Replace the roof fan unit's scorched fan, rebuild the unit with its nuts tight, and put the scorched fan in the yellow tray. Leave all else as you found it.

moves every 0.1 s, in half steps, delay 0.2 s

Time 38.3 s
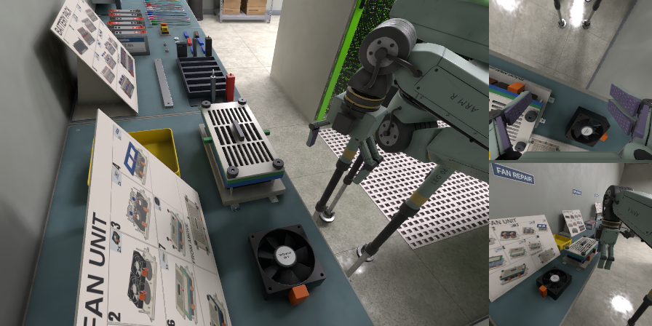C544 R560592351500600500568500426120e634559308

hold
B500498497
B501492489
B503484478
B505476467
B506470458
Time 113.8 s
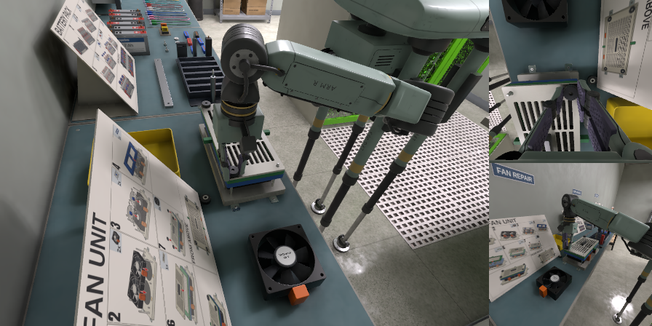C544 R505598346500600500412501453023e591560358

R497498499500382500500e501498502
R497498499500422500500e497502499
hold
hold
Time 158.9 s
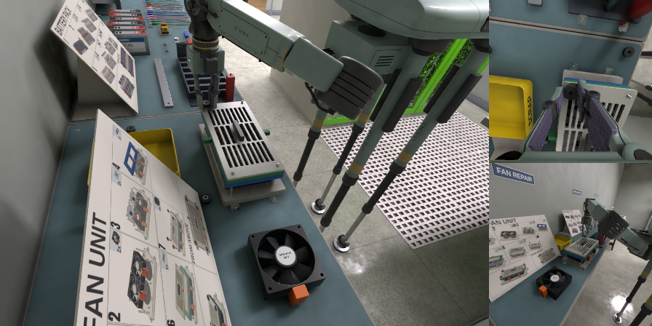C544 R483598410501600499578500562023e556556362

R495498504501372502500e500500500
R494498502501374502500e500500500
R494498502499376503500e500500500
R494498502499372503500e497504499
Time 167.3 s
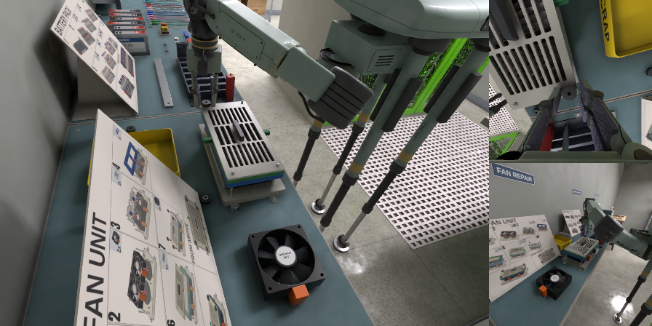C544 R482597411500600500401500516031e552563360

R500500500500618500500e500500500
R500500500500618500500e502500499
R500500500501620502500e502500499
R500500500501618502500e499502498
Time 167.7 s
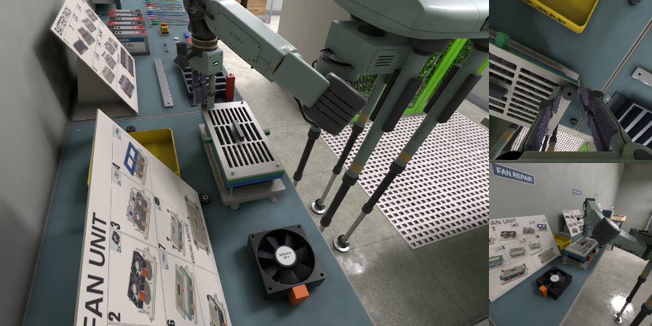C544 R482598411501600500445500584031e551564360

R500500500500616500500e502498499
R500500500500616500500e498500501
R500500500500618500500e501498502
R500500500500620500500e502498499
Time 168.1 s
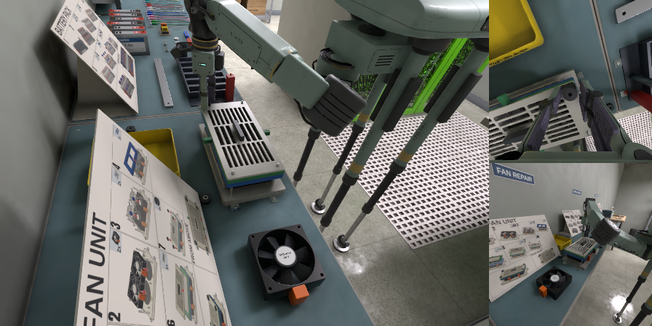C544 R482598411500600500524500597031e552563360

R500500500500620500500e500500500
R500500500501618502500e502500499
R500500500501618502500e500502500
R500500500498618501500e500500500
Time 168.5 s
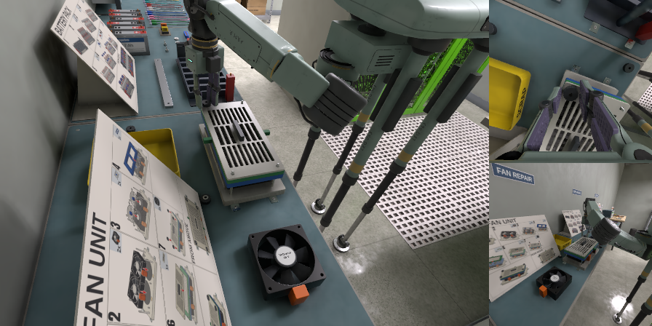C544 R482597411500600500588500547031e552564360

R500500500498618501500e499496503
R500500500500618500500e498502501
R500500500500618500500e502498499
R500500500500618500500e500500500
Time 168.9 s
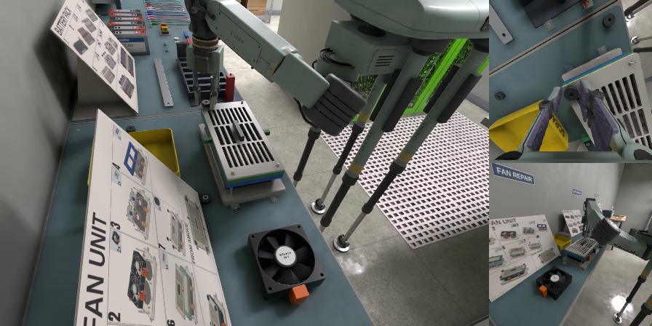C544 R482598411500600500594500465031e552564360

R500500500500612500500e503496501
R500500500500572500500
R500500500500528500500
hold
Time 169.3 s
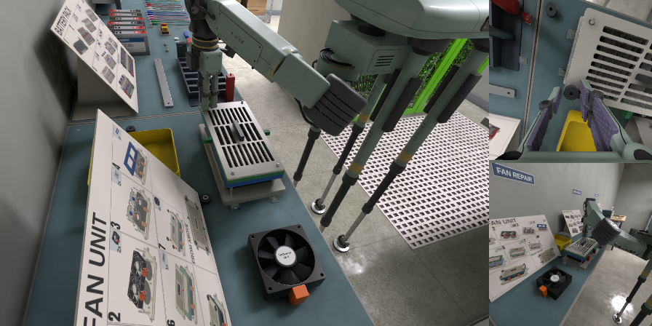C544 R482598411500600500542500409031e552564360

hold
R500500500500454500487e513474506
R500500500500408500500
R502498499500384500500
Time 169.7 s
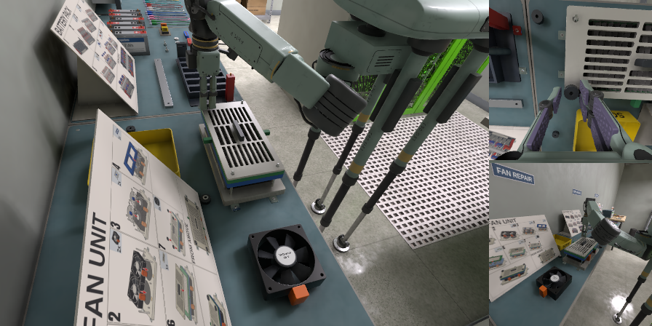C544 R482598411500600500539500408031e553562360

R500498500500382500500e514470510
R498498501500382500500e501492504
R498498501500384500500e501496502
R499498503501380502500e498500501
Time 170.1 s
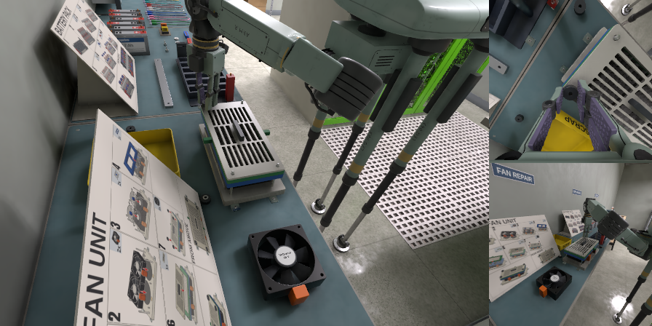C544 R482598411500600499593500464024e556556362

R497498503501380502500e501496502
R496498501500380500500e498498501
R496498501501384502500e497504499
R496498501501382502500e500500500
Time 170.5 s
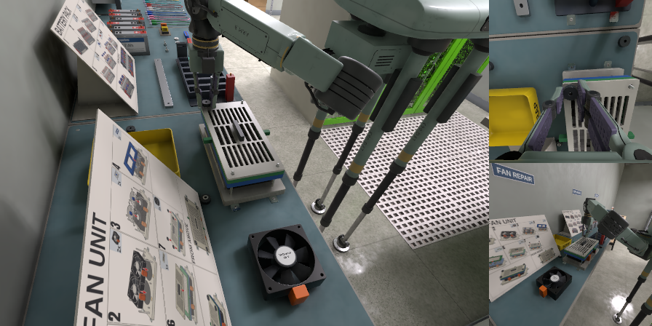C544 R483598411501600499589500545023e556555363

R496498501501380502500e500500500
R496496501501384502500e495508497
R496496501501382502500e497504499
R496496501501382502500e501498502
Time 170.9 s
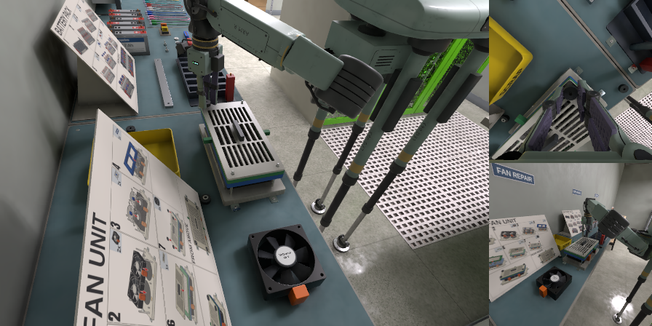C544 R483597411501600500527500596023e556556362

R496496501501380502500e501496502
R496496501500382500500e498500501
R496496501498380501500e498500501
R496496501498382501500e498500501
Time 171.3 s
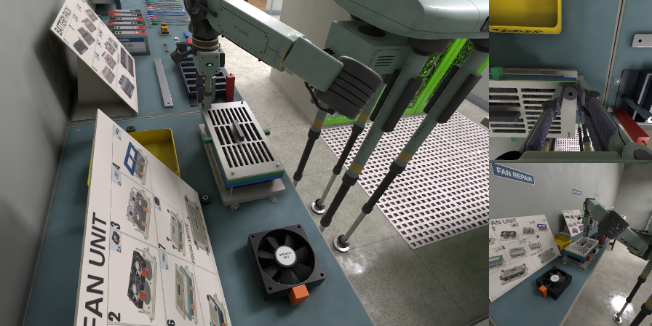C544 R483597411501600500447500585023e556555362

R498496501498380501500e503492503
R498498501501384502500e502498499
R498498501501382502500e508490504
R498498501500380500500e503492503
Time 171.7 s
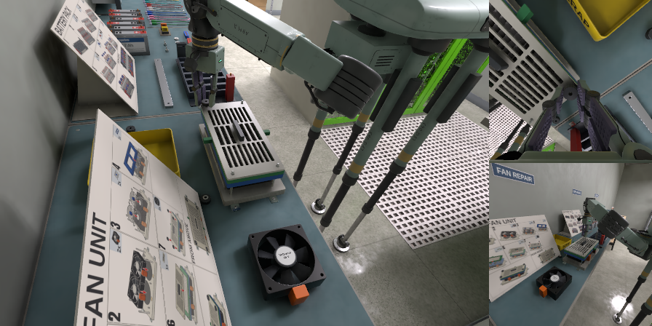C544 R482597411500600500402500518023e556554363

R498500501500388500500e506484506
R498500501500428500500
hold
hold
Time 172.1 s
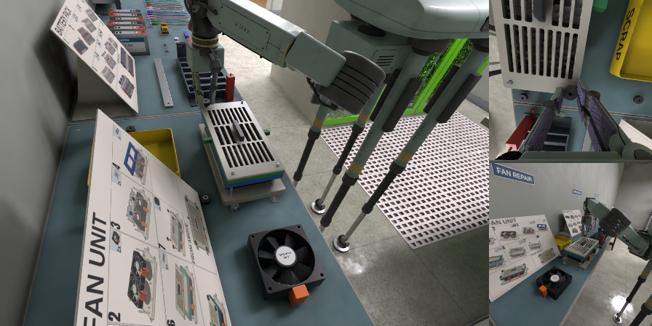C544 R482597411500600500418500443023e558552364

hold
R501474508501508502490
R505454522501516502500
R516468556500526500500
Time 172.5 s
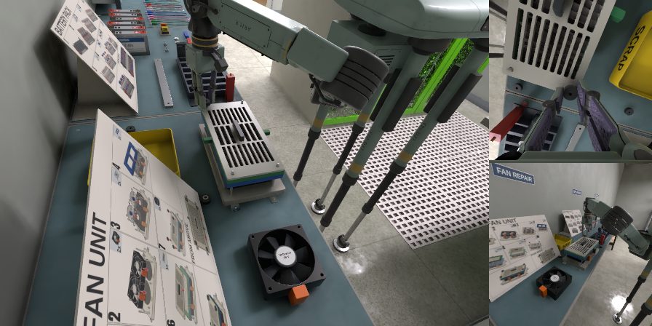C544 R482597411500600500421500438023e558551364

R524510585500532500500e470502510
R524556587500536500500e463522502
R518588568502538499500e462536494
R513606544502538499500e466548486
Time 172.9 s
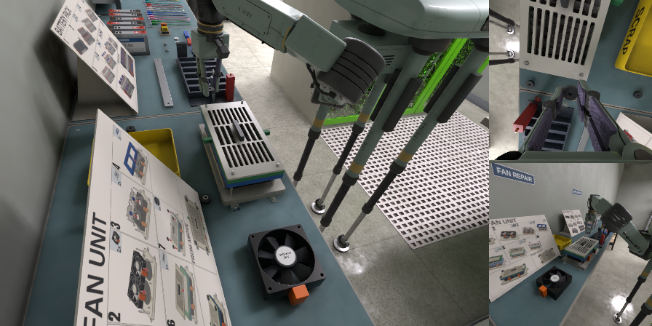C544 R486594424499600499411499454023e553550366

R508604525502534499500e473554482
R504584511500524500500
R501560504500516500500
R500536500500508500500
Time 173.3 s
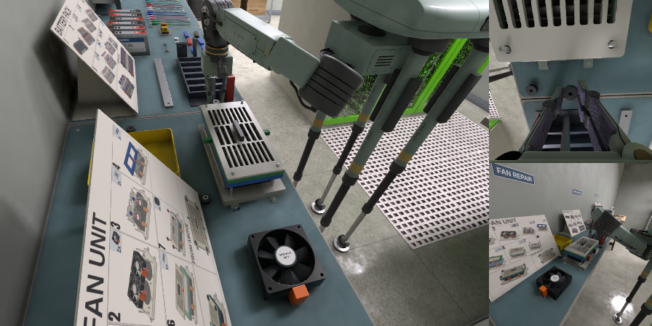C544 R488614432500600500403500477023e547560363

R502524499
R500512500
R500504500
hold
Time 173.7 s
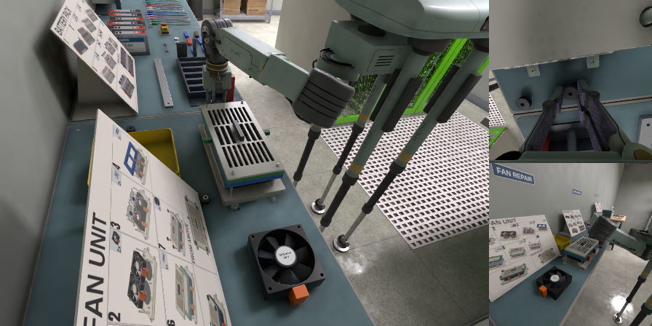C544 R488621432500600500402500482023e546562363

hold
R500500500500500500536
hold
hold
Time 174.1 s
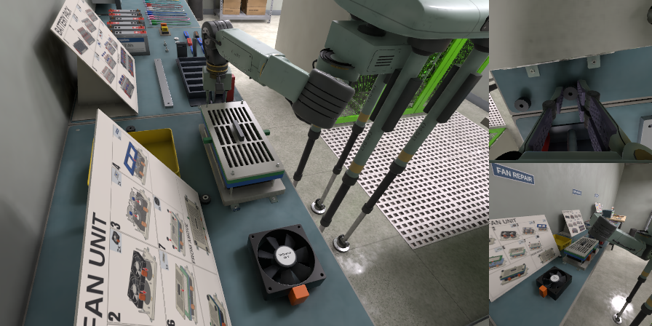C544 R488621432500600500402500482025e546562363

hold
hold
hold
hold
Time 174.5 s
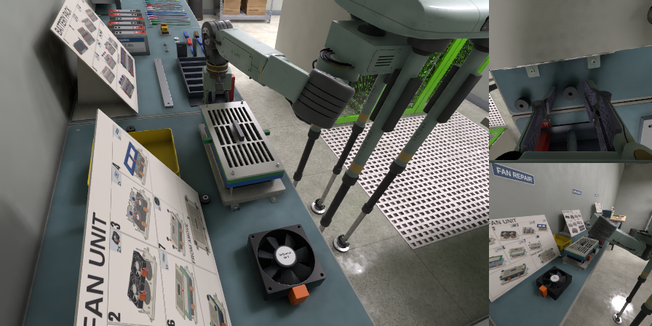C544 R488621432500600500402500482057e546562363

hold
R499482498
R503448495
R508412487
R517388475e534468501
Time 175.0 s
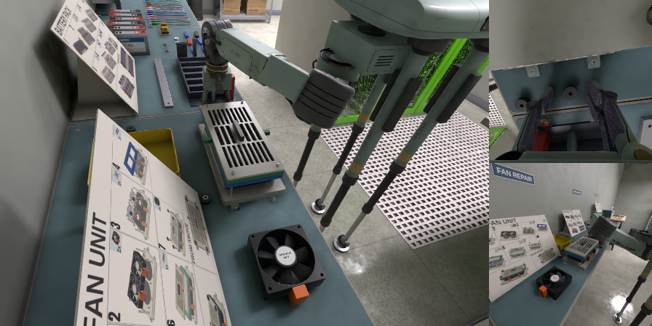C544 R488619432500600500402500482059e547560363

R529386459500502500500e547476495
R541394440500504500500e561486488
R555410423500516500500
R563428412499534498500
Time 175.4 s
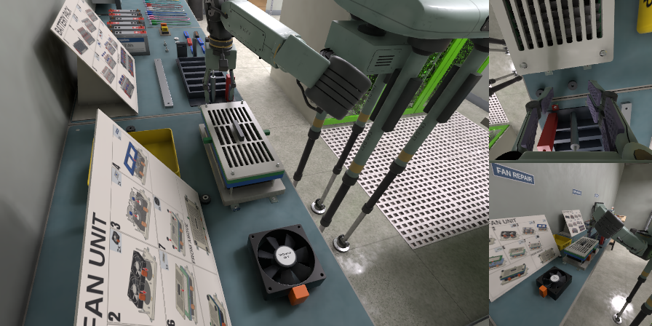C544 R492597426499600500401500483059e557555362

R568446400499550498500e589522475
R572462394499554498500e611506486
R576476391499554498500e631492501
R577486390497556499500e632496509
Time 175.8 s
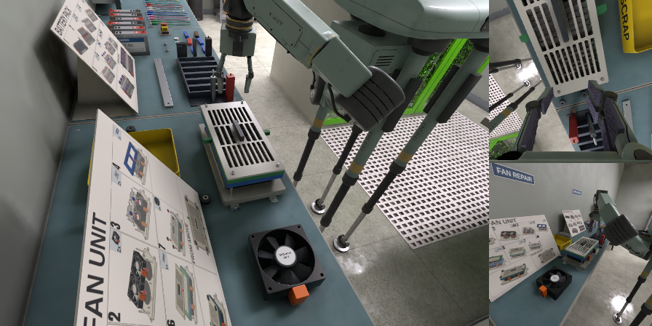C544 R505583408499600501400499508059e575559358

R571494390497556499500e619500515
R565498384497554499500e611496524
R557500378499554498500e591496527
R545502376499554498500e566500522
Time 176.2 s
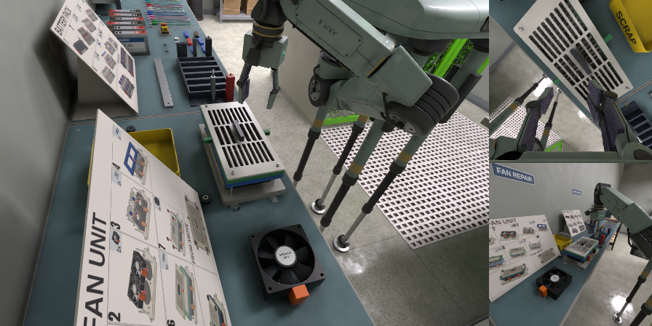C544 R520581385500600500411499545059e601558360

R533502371497554499500e538502513
R523502366498554501500e521502506
R517504366498554501500e504502501
R515506367498554501500e492502496
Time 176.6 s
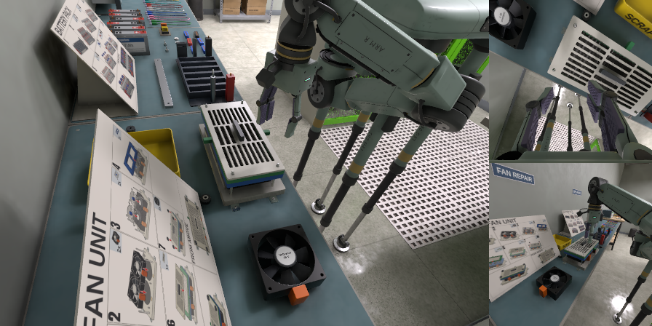C544 R529581360500600501434500575059e610559363

R513514367497550499500e483502493
R511522368497538499500e475506487
R509538373496524499500e471518482
R509556379
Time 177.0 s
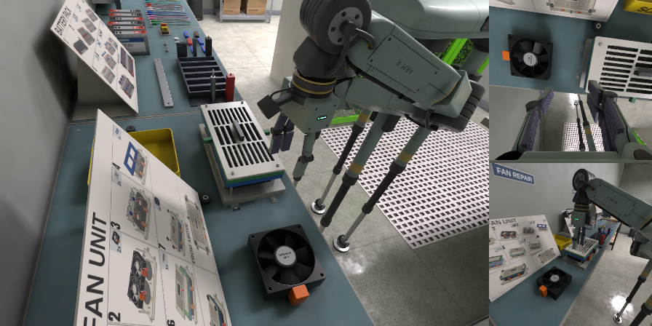C544 R532582333500600502464499593059e607559362

R505574401e484526484
R504586429e497518491
R501586460e508522493
R500576481
